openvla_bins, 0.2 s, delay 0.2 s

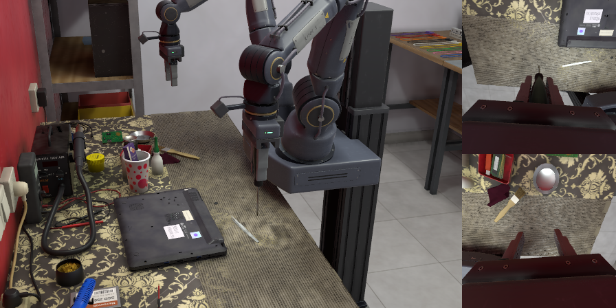R -200 -249 1848, 1 91 41, -37 -38 85, 56. L 57 35 1134, -1 91 40, -24 -40 89, 26. Base. Camera 747, 1 -91 -41

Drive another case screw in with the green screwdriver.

123 148 101 130 104 113 161 128 128 128 128 128 128 0 128 128 128
